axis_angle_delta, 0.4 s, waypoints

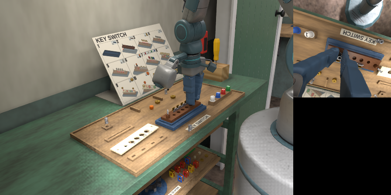R 459 24 60, 2 -4 -100, -39 92 -5, 11. Camera -243 485 442, 85 -35 -40, -41 -91 -6

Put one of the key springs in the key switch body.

position: -0.1 0.1 -0.7; rotation: -0.27 -0.76 0.59 0.2; gripper: 0.8
